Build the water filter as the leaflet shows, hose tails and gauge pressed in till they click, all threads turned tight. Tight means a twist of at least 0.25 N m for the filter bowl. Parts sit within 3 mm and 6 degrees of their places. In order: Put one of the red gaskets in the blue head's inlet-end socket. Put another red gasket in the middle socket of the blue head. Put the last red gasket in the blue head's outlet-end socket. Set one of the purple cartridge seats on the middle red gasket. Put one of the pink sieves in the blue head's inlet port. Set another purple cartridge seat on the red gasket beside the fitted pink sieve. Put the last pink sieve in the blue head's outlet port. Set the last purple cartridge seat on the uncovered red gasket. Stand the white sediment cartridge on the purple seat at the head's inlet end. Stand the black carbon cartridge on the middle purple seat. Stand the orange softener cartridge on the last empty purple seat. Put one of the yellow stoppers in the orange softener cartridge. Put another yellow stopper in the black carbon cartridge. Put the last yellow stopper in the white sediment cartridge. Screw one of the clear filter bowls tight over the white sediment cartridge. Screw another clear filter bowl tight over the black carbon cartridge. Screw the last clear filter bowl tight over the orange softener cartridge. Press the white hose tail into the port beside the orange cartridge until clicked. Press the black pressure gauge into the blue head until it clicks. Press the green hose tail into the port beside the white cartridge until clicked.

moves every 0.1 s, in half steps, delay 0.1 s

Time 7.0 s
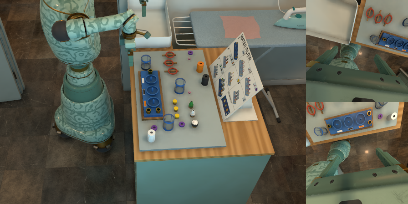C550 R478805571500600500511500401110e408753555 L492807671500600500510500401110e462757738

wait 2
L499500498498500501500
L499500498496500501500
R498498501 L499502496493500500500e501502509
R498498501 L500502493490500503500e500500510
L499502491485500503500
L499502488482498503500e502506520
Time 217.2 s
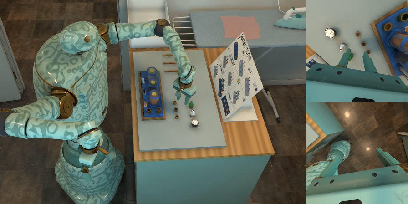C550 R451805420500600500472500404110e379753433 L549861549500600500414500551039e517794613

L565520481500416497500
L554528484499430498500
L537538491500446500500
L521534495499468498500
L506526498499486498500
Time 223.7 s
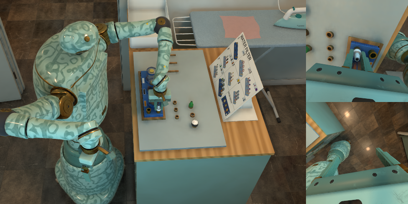C550 R451805420500600500472500404110e379753432 L515872546500600500400500494022e517789613

hold
hold
L500504500
L500510500
L500516500
L500522500
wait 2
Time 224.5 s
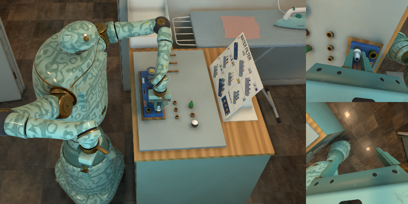C550 R450805420500600500472500404110e379753432 L515872546500600500400500494022e517789613

L500514500
L500506500
L500504500
hold
hold
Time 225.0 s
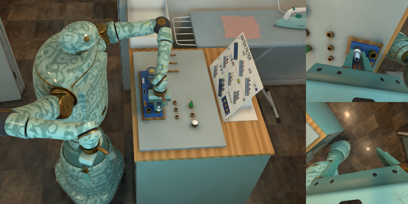C550 R450805420500600500472500404110e379753432 L515872546500600500400500494022e517789613

L500502500
L500500500
L500498500
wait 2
L500498500500500500510
L500498500500500500509
hold
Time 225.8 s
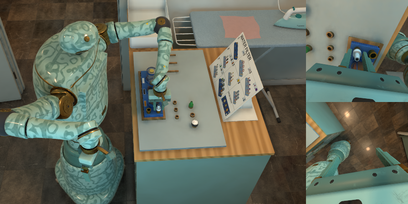C550 R451805420500600500472500404110e379753432 L515872546500600500400500494031e517788613

hold
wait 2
L500478500
L500456500
L503442498
L511444495500500500518
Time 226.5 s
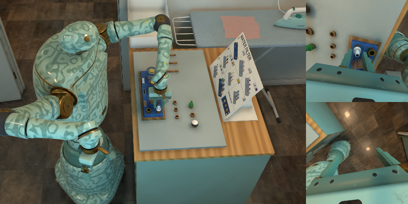C550 R451805420500600500472500404110e379753432 L516864546500600500400500494031e516784614

L535464487
L558490478
L587510468
L607520461
L621524456
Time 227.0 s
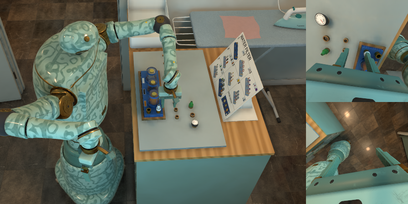C550 R451805420500600500472500404110e379753432 L534862539500600500400500494049e517787607

L619524457
L612524460
L598522465
L570530475
L541538486
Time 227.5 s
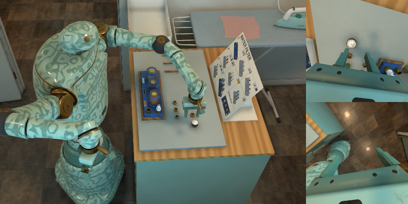C550 R451805420500600500472500404110e379753432 L560868529499600500400499494049e515801585

L520534493
L509524499
L502514499
L500508500
hold
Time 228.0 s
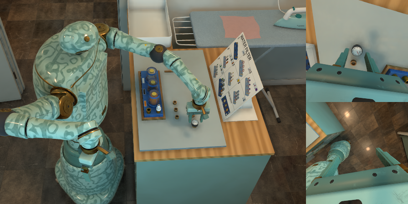C550 R451805420500600500472500404110e379753432 L563874528500600499400500494049e514806580

hold
L498500501
hold
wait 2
L500510503
L500522503
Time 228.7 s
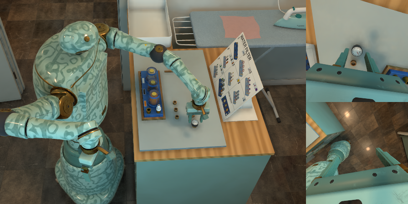C550 R451805420500600500472500404110e379753432 L563874528500600499400500494049e514806580

L498526501
L498520501
L498512501
hold
hold
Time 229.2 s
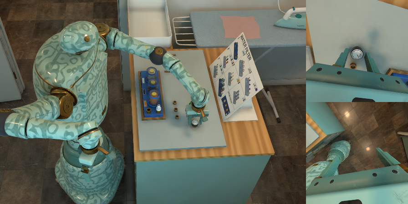C550 R451805420500600500472500404110e379753432 L562880529500600499400500494049e513809580

L500500500500500500474
hold
hold
hold
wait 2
L497478500
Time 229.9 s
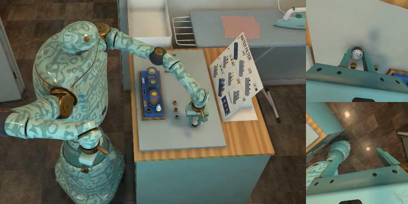C550 R451805420500600500472500404110e379753432 L563880529500600499400500494034e513809580

L496458501e508466514
L482444505e513448532
L461442511
L429450518
L404462527
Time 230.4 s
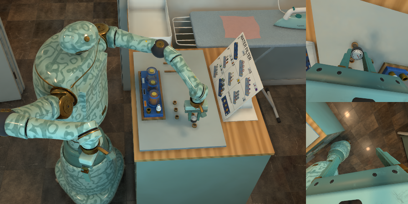C550 R451805420500600500472500404110e379753432 L557868530501600499400501494034e516796591

L385468532
L377468533
L374468533e492444555
L375468532
L383470532
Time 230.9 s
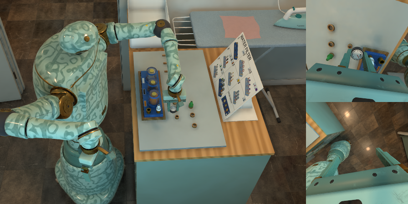C550 R451805420500600500472500404110e379753432 L527860538501600499400501494034e516782608

L393476529502498503500
L411494524
L434514517
L458536510
L477548506
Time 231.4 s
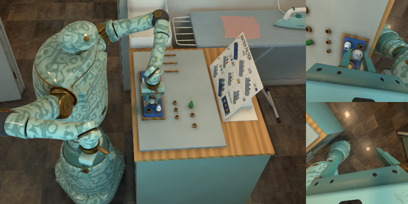C550 R450805420500600500472500404110e379753432 L504859545500600500400500493034e514778611

L490542503
L497526500
L500512500
L500506500
hold
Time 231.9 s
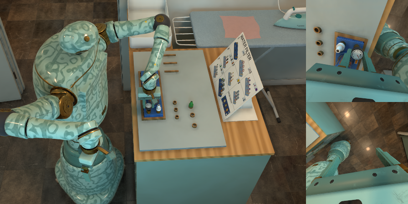C550 R451805420500600500472500404110e379753432 L502867545500600501400500493034e516783610

hold
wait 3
L501500502
L502502503
L501506504
L500510503
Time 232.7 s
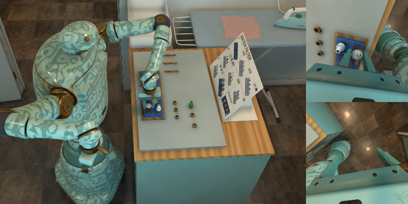C550 R451805420500600500472500404110e379753432 L502868546500600501400500493034e516783610

L500510500
L500510500
L498510501
L498510501
L500512500
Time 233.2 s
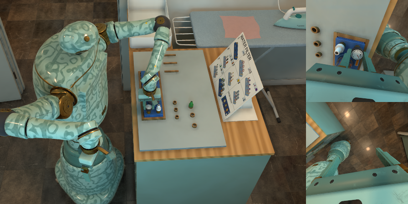C550 R451805420500600500472500404110e379753432 L502870546500600500400500493034e516785610

L500500500
hold
L500500500
hold
hold
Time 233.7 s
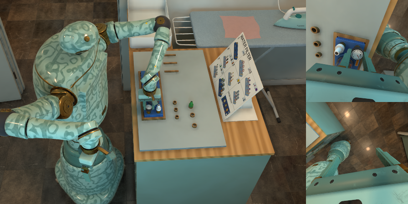C550 R451805420500600500472500404110e379753432 L502870546500600501400500493034e516785610

hold
L498506501
L498512501
L498518501
L498524501
hold
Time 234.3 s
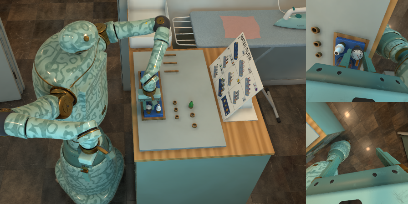C550 R450805420500600500472500404110e379753432 L502870546501600500400501493034e516785610

hold
L500514500
L500506500
L500504500
hold
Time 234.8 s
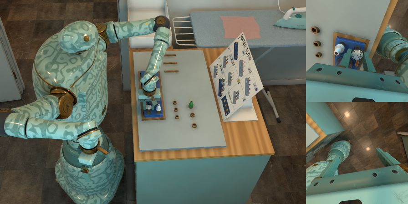C550 R450805420500600500472500404110e379753432 L502871546501600500400501493034e516785610

hold
L500500500
L500498500
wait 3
L500498500500500503510
L500498500500500503508
hold
